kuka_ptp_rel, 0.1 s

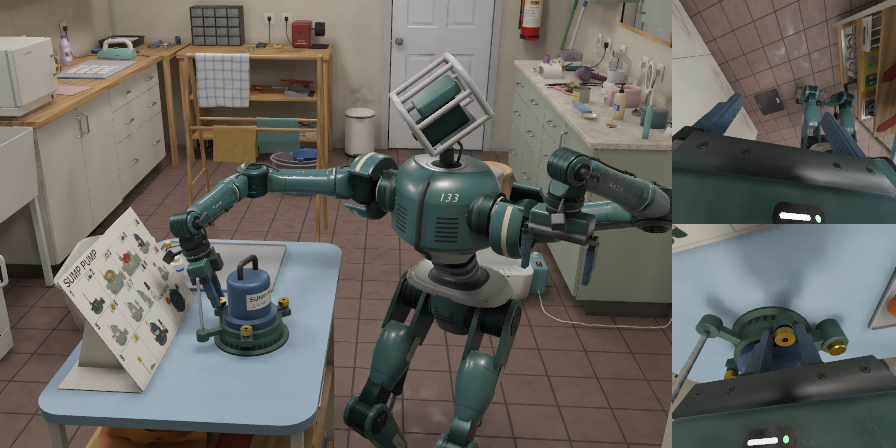R joints 96 55 -100 70 -69 92 -109, 502 -364 80, -17 25 -95, -83 -56 0, 33. L joints 168 70 -135 102 119 -115 29, 331 402 318, 0 0 -100, 0 -100 0, 110. Torso joints 324. Base. Camera 1560 784 924, -74 -55 -39, -59 80 0

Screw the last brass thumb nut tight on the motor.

R: PTP_REL {A1 -0.18, A2 0.47, A3 0.36, A4 0.34, A5 0.13, A6 -0.35, A7 1.86}
R: GRIP(17.0)
L: PTP_REL {A1 0.03, A2 -0.03, A3 0.02, A4 0.05, A5 0.04, A6 0.00, A7 0.07}
